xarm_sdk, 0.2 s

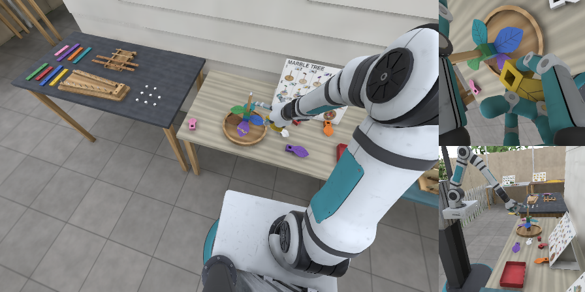R 570 84 972, 47 24 -85, -88 12 -45, 85, tips 0 -107 138, 23 -8 148, -12 -17 93, -15 19 147, -97 -32 140. Camera 5 202 1649, 47 11 -88, 23 -97 0
arm.set_servo_cartesian([569.7, 83.8, 971.5, -152.0, 15.3, -89.7])
arm.set_gripper_position(456)
arm.move_thumb(0.0, -106.5, 138.2)
arm.move_index(22.8, -8.2, 147.8)
arm.move_middle(-12.0, -16.8, 92.8)
arm.move_ring(-15.0, 18.9, 147.4)
arm.move_little(-97.5, -31.5, 140.2)

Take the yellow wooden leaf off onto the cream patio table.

arm.set_servo_cartesian([564.9, 68.4, 932.5, -153.1, 18.2, -81.6])
arm.set_gripper_position(376)
arm.move_thumb(0.0, -107.4, 138.1)
arm.move_index(8.1, 0.5, 139.9)
arm.move_middle(-11.9, -16.8, 92.8)
arm.move_ring(-3.0, 8.3, 139.8)
arm.move_little(-97.4, -31.5, 140.3)
